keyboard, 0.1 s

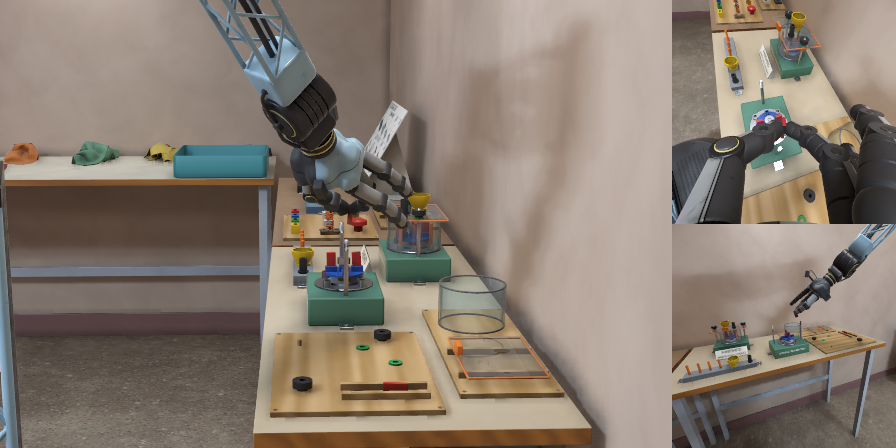R 21 288 1573, 27 67 70, 95 -8 -29, 0, tips 0 -12 175, 30 95 176, 0 9 178, -30 94 176. Camera 484, 0 20 98, 100 0 0

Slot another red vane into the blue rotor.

> f15 w5 i4 q3
